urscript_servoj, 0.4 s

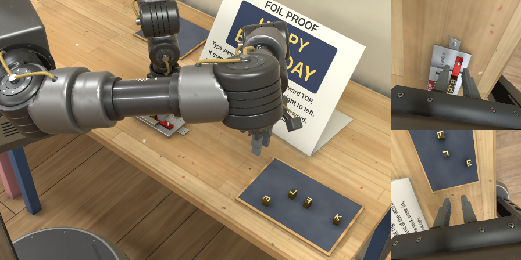R joints 109 40 -119 103 -71 10 37, 523 -322 124, 0 0 -100, -91 -41 0, 23. L joints 97 -12 -110 98 -68 4 -45, 405 -61 56, 0 0 -100, -90 -44 0, 26. Torso joints 768. Base. Camera -10 -1035 1055, 32 63 -71, 89 -45 1
servoj([1.8971, 0.7033, -2.0714, 1.7998, -1.2385, 0.1716, 0.6438]) # right
rq_move(202) # right
servoj([1.6946, -0.2016, -1.9284, 1.7026, -1.1794, 0.0726, -0.7903]) # left
rq_move(194) # left
set_torso([0.768])
set_base([0.000, 0.000, 0.0000])

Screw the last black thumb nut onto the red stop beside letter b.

servoj([1.8979, 0.7038, -2.0711, 1.8020, -1.2390, 0.1709, 0.6454]) # right
servoj([1.7107, 0.0665, -1.8916, 1.8724, -1.2370, 0.0415, -0.4374]) # left
rq_move(173) # left
set_base([0.000, 0.000, -0.0002])
